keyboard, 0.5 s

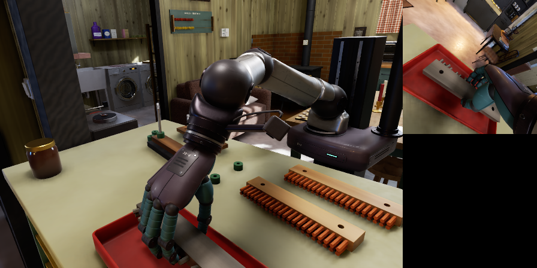R -33 277 294, 0 100 1, -69 1 -72, 47, tips 15 16 124, 21 78 125, 4 77 125, -13 76 122, -28 82 109. Base. Camera 1294, -1 35 94, 100 4 0

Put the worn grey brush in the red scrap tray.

> f25 s2 x15
